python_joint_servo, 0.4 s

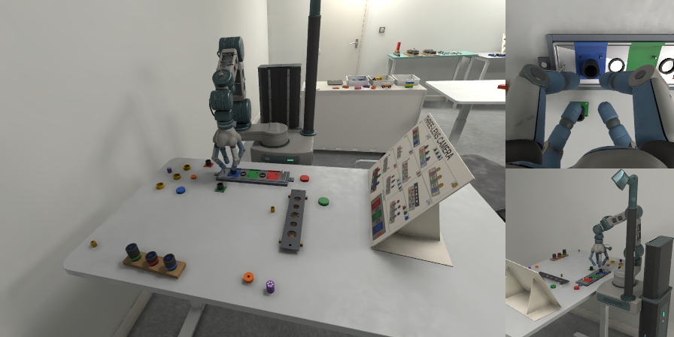R joints 82 -88 -5 131 0 54 -39, 350 -136 76, 0 0 -100, 71 71 0, 41, tips 0 -30 157, 30 0 157, 0 30 157, -30 0 157. Torso joints 580. Base. Camera 1165 189 568, -82 -23 -52, -23 97 -7
arm.servo_j([1.430, -1.534, -0.082, 2.279, -0.002, 0.941, -0.679])
arm.gripper.move(0.041)
arm.move_thumb(0.000, -0.030, 0.157)
arm.move_index(0.030, 0.000, 0.157)
arm.move_middle(0.000, 0.030, 0.157)
arm.move_ring(-0.030, 0.000, 0.157)
torso.move(0.580)
base.move(0.000, 0.000, 0.000)

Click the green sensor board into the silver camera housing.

arm.servo_j([1.436, -1.479, 0.141, 2.009, 0.012, 0.991, -0.712])
arm.gripper.move(0.044)
arm.move_thumb(0.000, -0.031, 0.157)
arm.move_middle(0.000, 0.031, 0.157)
arm.move_ring(-0.031, 0.000, 0.157)
